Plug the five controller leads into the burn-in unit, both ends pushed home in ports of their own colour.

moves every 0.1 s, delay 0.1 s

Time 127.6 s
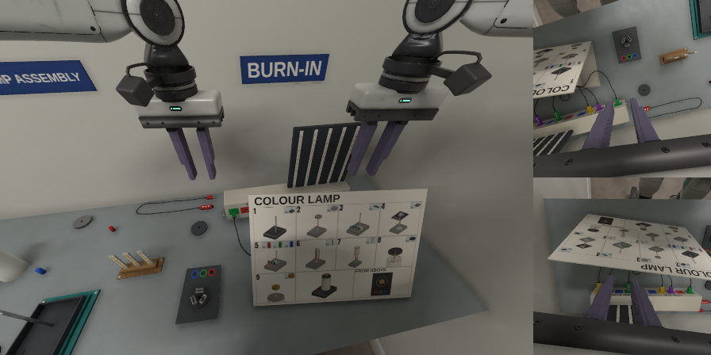C542 R551560324500600501400500498032e607498273 L461562324500600501400500497031e402496277 E500541

R490481485498502501500 L476475485
R495490493 L484484491499501501500
R498497498 L492492496499501501500
R500500500500500500500
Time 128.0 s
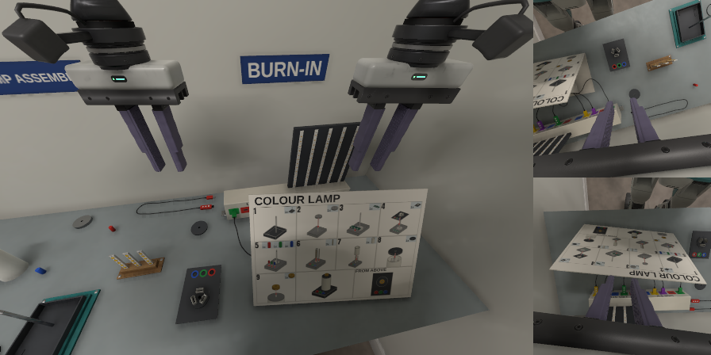C542 R548554319499600499400499500032e606495271 L453554319500600500400500500031e396495271 E500541

R500500500
hold
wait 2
L500501500
hold
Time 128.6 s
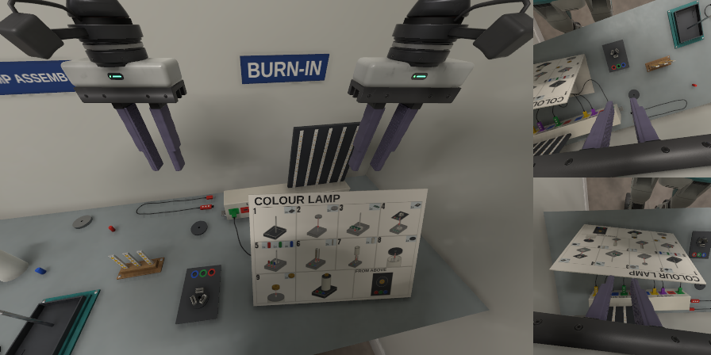C542 R548554319500600500400500500032e606495271 L453554319499600499400499500031e397495271 E500541

hold
hold
B498500503
B492500510
B484500520
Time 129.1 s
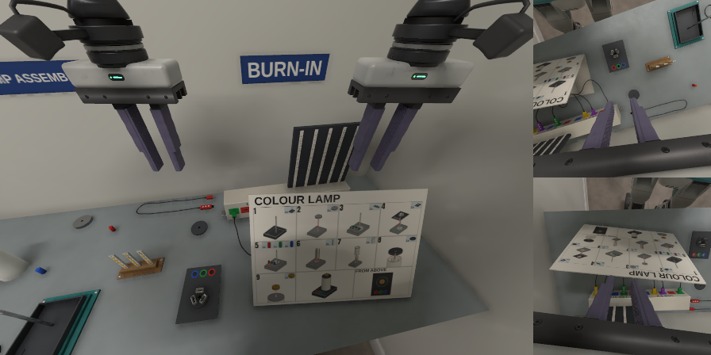C542 R548554319500600500400500500032e605495271 L453554319499600499400499500031e396495270 E500541

L499499498 B475499530
L498499498 B468499540
R499499499 B461498550
B455498558
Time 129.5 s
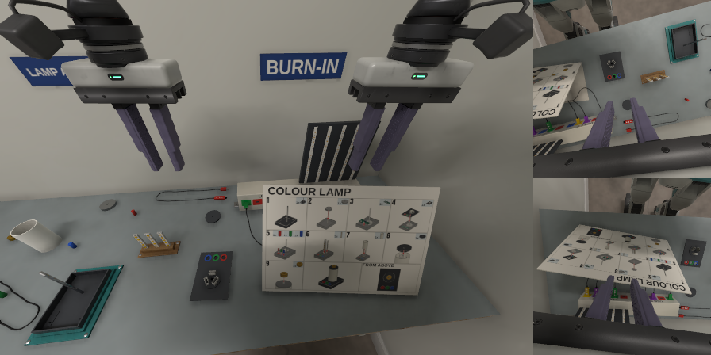C542 R548554319500600499400500500032e604495271 L453554319499600499400499500031e395495266 E500541

B449497564
R500500499 L500499498 B445496569
B442496574
R500500500500499500500 B440496577
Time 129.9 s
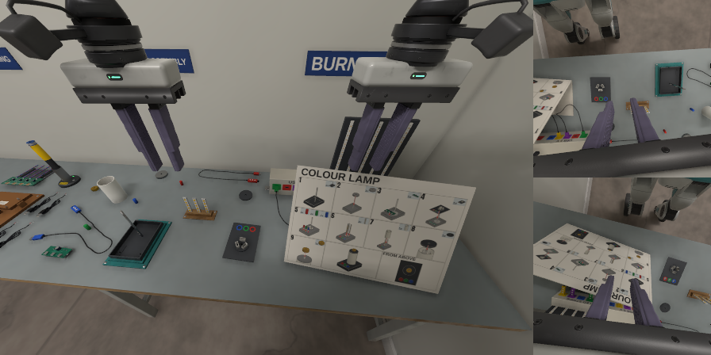C542 R548554319500600499400500500032e604495271 L453554319500600499400500500031e395495264 E500541

B439496579
B439495579
B440495577
L501500500 B442496573
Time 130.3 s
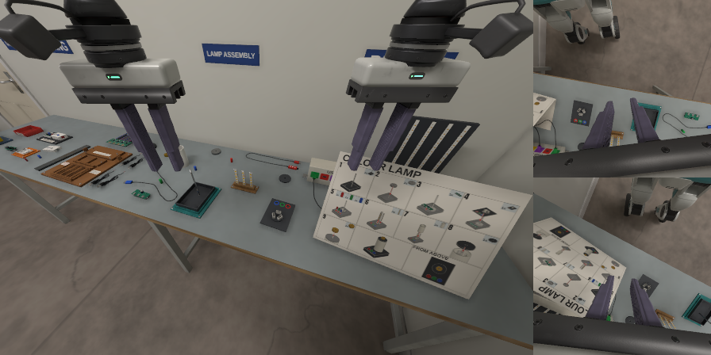C542 R548554319500600499400500499032e604495271 L453554319500600500400500500031e395495265 E500541

B446497569
B450497564
B456497557
B462498549
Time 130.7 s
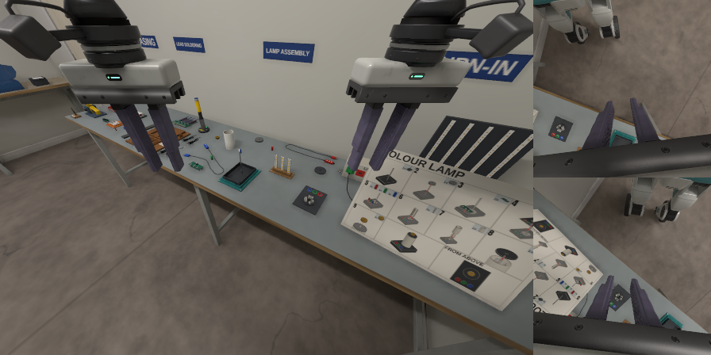C541 R548554319500600499400500499032e604495272 L453554319500600500400500500031e395495267 E500541

R502501501 B469499540
R501501501 B476499530
L501500501 B484500520
B493500510
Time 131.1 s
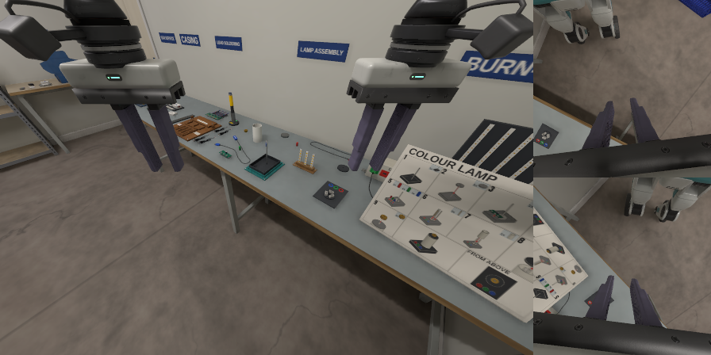C541 R548554319500600500400500499032e606495272 L453554319500600500400500500031e396495271 E500541

R501500501500501500500 L501501502 B502500506
B511500512
R501501501 B520501523
R499501501 B529501535
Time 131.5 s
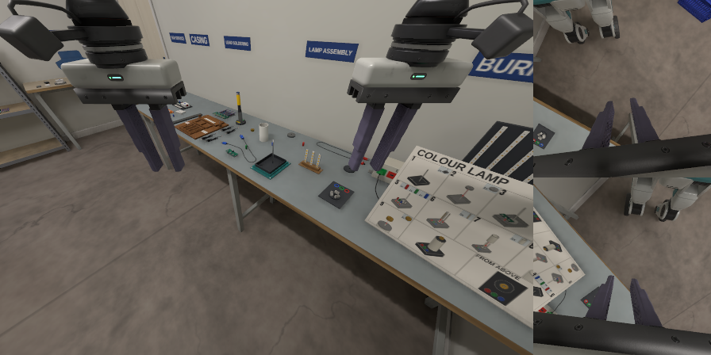C541 R548554319500600500400500500032e605495274 L453554319499600500400499500031e395495272 E500541

B538501545
R499501502 L499500501 B546502554
B552503562
R498500501 B557504568
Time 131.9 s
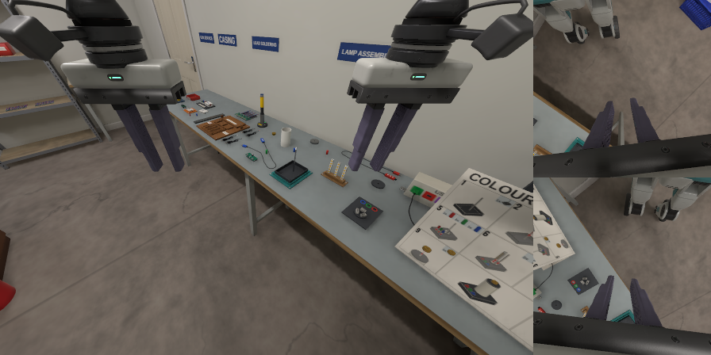C541 R548554319500600500400500500032e604495277 L453554319499600500400499499031e394495272 E500541

R498500500500499500500 B560504573
R499500501 L499501500 B563505576
B565505578
B565505577
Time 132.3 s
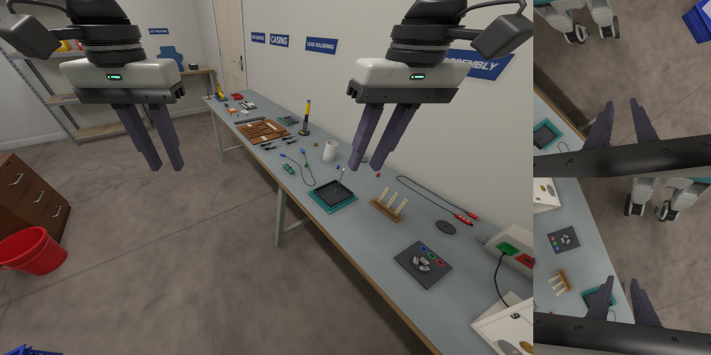C542 R548554320500600500400500499032e603495279 L453554319499600500400499500031e394495271 E500541

B563504575
B560504572
B556504567
B550503561
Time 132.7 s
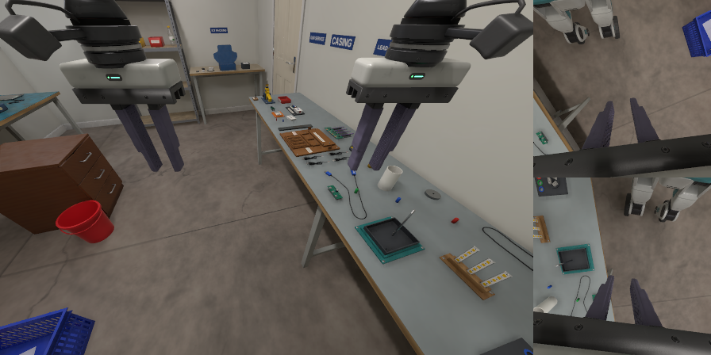C542 R548554319500600499400500499032e604495277 L453554319500600499400500500031e394495271 E500541

B544502553
R501499498 B536501543
L501499499 B528501533
B519501523
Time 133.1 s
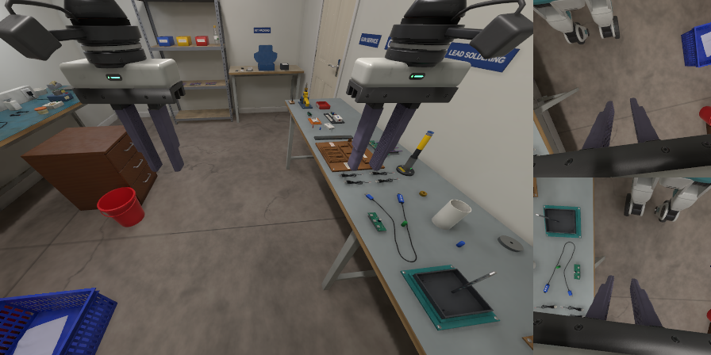C542 R548554319500600499400500499032e605495274 L453554319500600499400500500031e396495271 E500541

B509500511
R501499498 L501499499 B505500499
B510500486
R501500500500501500500 B521499474
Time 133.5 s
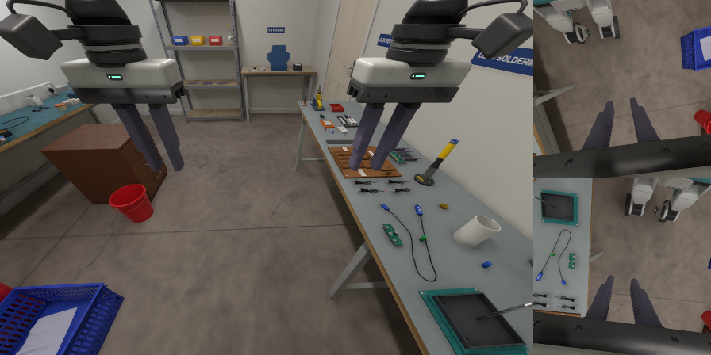C541 R548554319500600500400500499032e606495272 L453554319500600500400500500031e397495273 E500541

R501502503 B533499461
L501502503 B543498450
L502501502 B551497441
B556497434
